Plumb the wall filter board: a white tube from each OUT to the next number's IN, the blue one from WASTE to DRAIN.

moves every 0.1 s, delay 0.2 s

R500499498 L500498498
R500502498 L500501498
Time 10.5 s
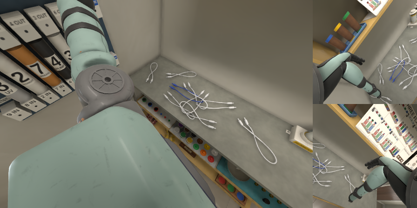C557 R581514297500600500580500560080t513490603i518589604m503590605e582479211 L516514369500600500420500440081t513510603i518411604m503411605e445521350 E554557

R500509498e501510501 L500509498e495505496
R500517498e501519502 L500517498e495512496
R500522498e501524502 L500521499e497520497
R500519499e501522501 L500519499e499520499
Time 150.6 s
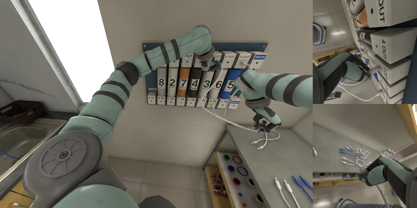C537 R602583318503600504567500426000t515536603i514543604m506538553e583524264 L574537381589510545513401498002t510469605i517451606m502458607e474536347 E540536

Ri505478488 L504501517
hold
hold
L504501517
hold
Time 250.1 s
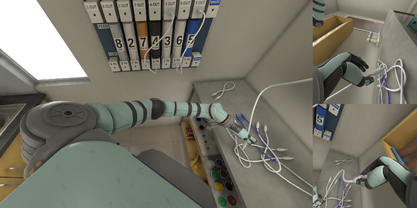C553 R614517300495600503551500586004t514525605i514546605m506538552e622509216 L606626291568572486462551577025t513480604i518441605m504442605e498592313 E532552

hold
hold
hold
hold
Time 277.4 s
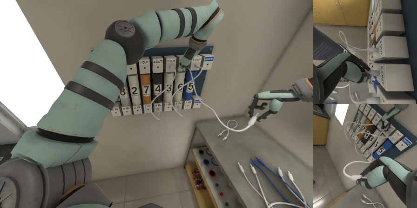C535 R586561317487599492445500584004t514525605i514546605m506538552e623545237 L538537382524563574557429542004t510468604i519450606m503454606e483506320 E532534

R483486479 Lt500503500i500497500m501497500
R483485478t501528487i505476487
R483485479 Lm500501500
R484486480 Li500501500
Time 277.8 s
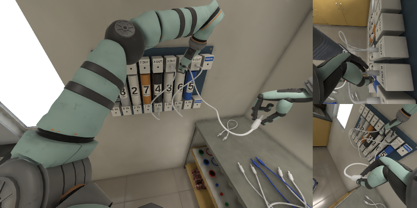C535 R579556308487599492446500584004t514525605i514546605m506538552e625541231 L538537382524563574557429542026t513480605i518441605m503441605e483506319 E532534

R484486479 L498498498
R483487479 L495489489500500504500
R483486479 L492480478500501508500
R484485478 L492479468501501509500
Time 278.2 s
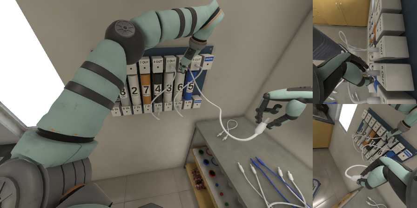C535 R572550298487599492446500584004t513526604i514547605m506538552e626537227 L538537382524563574557430542025t512480605i518442605m503442605e483506319 E532534

R484486478 L495481461501500508500
R485488481 L499484455500500507500
R487489484 L501488451500501506500
R491492490 L501492453500501505500
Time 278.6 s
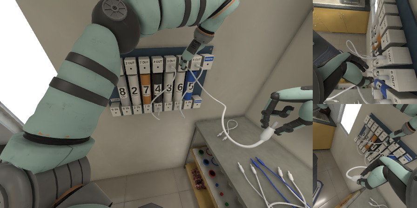C535 R565544289487599492446500584003t513526604i514547605m506538552e626532223 L535529369517565574566437540025t512480605i518442605m503442605e482497313 E532534

R495495495 L498495457499501503500
R497497497 L487499464498502499500
Rt501521492i504481491 L473502472496503495500
Rt500514496i502488496 L458505480495504491500
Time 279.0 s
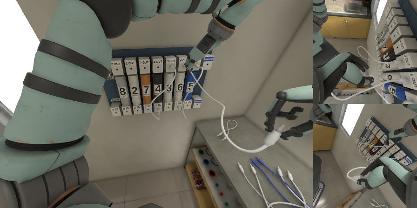C535 R562541285487599491445500584004t512526604i514547605m506538552e626529221 L536525349514566574571441539025t512480605i518442605m503442605e479490305 E532534

L447508487494505487500
Rt500514496 L443509491493505486500
Rt500513496i502487495 L444510492493505486500
L446510492494506486500
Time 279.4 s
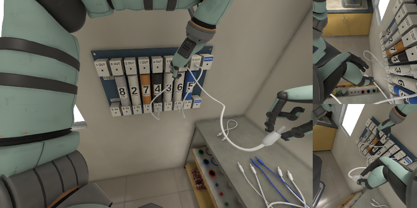C535 R561541284486599491445500584002t512527604i514546606m506538552e626529221 L520528339527567569566435537025t512480605i518442605m503442605e454489310 E532534

L447510492494506486500
R500499498 L447510492494505486500
L447510492494505486500
L446510492494506486500
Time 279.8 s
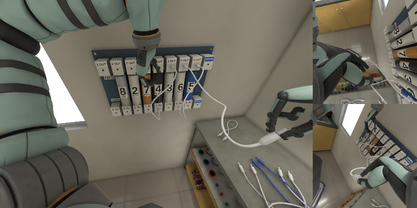C535 R562541284486599491445500584002t512527604i513546606m506538552e627529221 L497532336548564560554425538025t512480605i518442605m503442605e422502311 E532534

L447510492494506487500
L452509492495505488500
L459507493495504489500
L473505495496502493500
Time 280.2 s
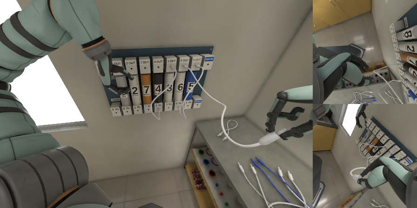C535 R562541284486599491445500584002t512527604i513546606m506538552e627529221 L475537332566556550540418540025t512480605i518442605m503442605e396526302 E532534

L485502497498501497500
L494500498499501499500
L498499499
hold
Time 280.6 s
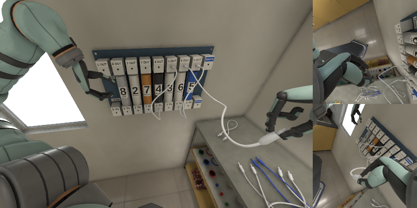C535 R562541285487599491445500584002t512527604i513546606m506538552e627529221 L462540330574550544532415543025t512480605i518442605m503442605e389540293 E532534

hold
hold
hold
hold
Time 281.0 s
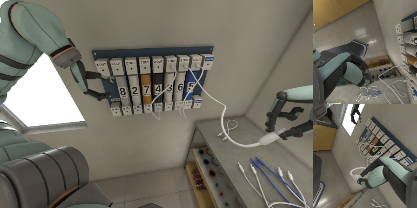C535 R562541285487599491445500584002t512527604i513546606m506538552e627529221 L461540330575550544532415543025t512480605i518442605m503442605e388541292 E532534

R501499498 L502498497
R501499497t501513497
hold
hold
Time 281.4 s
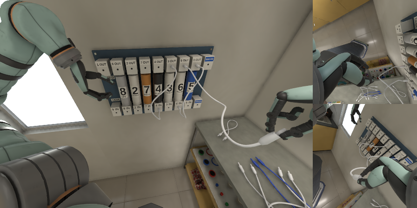C535 R562541285487599491445500584002t512527604i513546606m506538552e627529221 L461540330575550544532416543025t512480605i518442605m503442605e388541292 E532534

hold
R482487500
R463476502500499500500
R456472503t501514495i503485494
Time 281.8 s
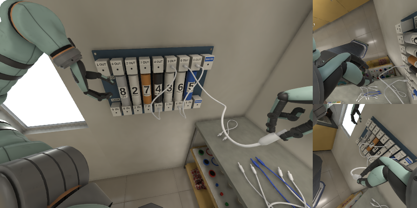C535 R562541284487599491445500584002t513528605i513546606m506538552e627529221 L461540330575550544532415543025t512480605i518442605m503442605e388541292 E532534

R456472504500499500500t501516494i503483493
R458473503t501519493i503480491
R460475503501499501500t502521491i503478489
R461476504501499501500t502524490i502476487
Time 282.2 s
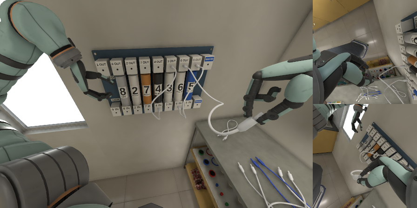C535 R544530286487599490444501583001t513528605i516546606m506538552e618518233 L461540330575550544532416543025t512480605i518442605m503442605e388541292 E532534

R461478505t503526488i504474485
R461480507
R460480509501501501500
R460482510t504521490i504481489
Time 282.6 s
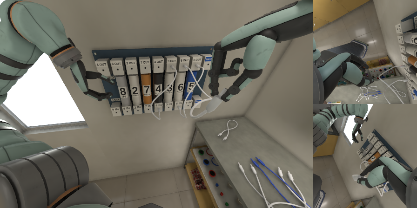C535 R526520289487599490443501582001t513528605i514546605m506538552e605507242 L462540330575550544532415543025t512480605i518442605m503442605e388541292 E532534

R461483511500502500500t502498502i499505503m499499510
R462484512t503501502i499503502
R463486512501502501500
R467490513t502504499i500498499m500500503
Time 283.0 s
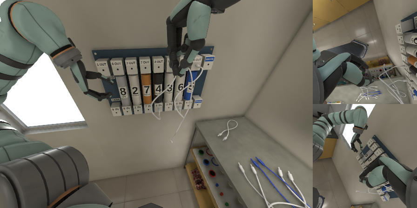C535 R508512294487599490445501583000t510534603i515540604m506537554e588499249 L462540330575550544532416543025t512480605i518442605m503442605e388541292 E532534

R473494513501502501500t502513495i502487495m500500499
R486497508t502508497i501491497m500500497
Rt501503499i499496499
Rt502503499m500500497
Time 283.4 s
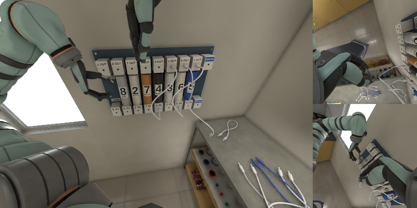C535 R493508300487599490447501585000t512534604i515542605m505537562e572495254 L462540330575550544532415543025t512480605i518442605m503442605e389540292 E532534

Rt502504499i501497499m501500497
Ri501497499
Rm500500499
Rt501504499i500499500m500500501
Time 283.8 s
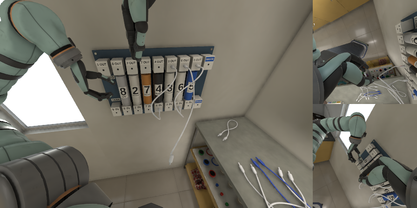C535 R493508301486599491448500585000t511533604i514541605m505537558e571495254 L462540330575550544532415543025t512480605i518442605m503442605e388540292 E532534

hold
Rm500500502
Rt502505499i501497499m500500501
Rm500500499
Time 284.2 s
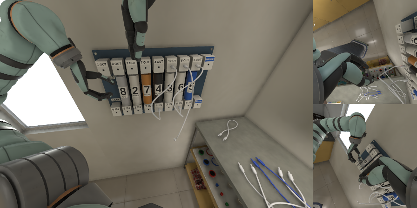C535 R492508301486599491448500585000t511533604i515542605m505537557e571495254 L462540330575550544532415543025t512480605i518442605m503442605e389540292 E532534

Rm500500499
hold
Rt501504498
hold
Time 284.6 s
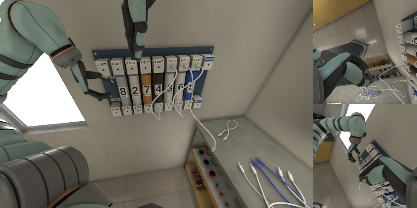C535 R492508301486599491448500585000t511534604i516542605m505537557e571495254 L462540330575550544532415543025t512480605i518442605m503442605e388540292 E532534

Ri500497499
R506500498t501503499i500498499
R524504499t501497500i500503500m500500501
R542509500t501488500i499513501m500500503
